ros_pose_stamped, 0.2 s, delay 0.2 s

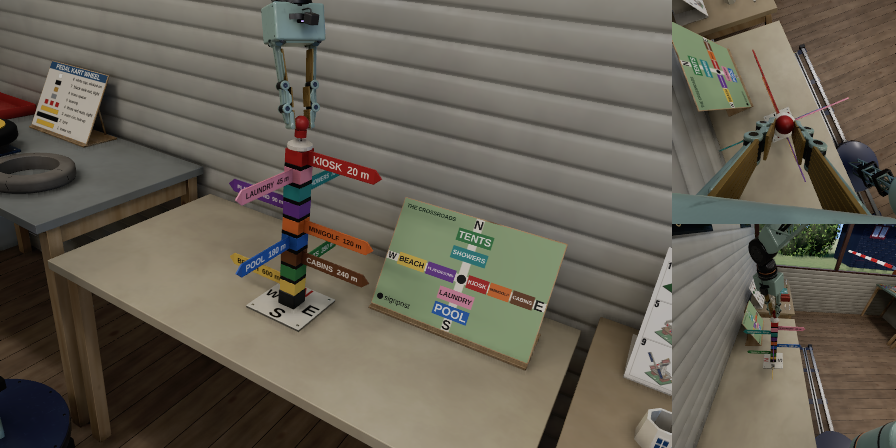R 551 -675 504, -14 -24 -96, -86 50 0, 33. Camera -446 -1372 839, 78 45 -44, 53 -84 8
pose: {position: {x: 0.5506, y: -0.6748, z: 0.5038}, orientation: {x: 0.494, y: -0.858, z: 0.071, w: 0.124}}
gripper: {position: 0.0331}

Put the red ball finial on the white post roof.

pose: {position: {x: 0.5506, y: -0.6748, z: 0.5004}, orientation: {x: 0.494, y: -0.858, z: 0.071, w: 0.124}}
gripper: {position: 0.0209}
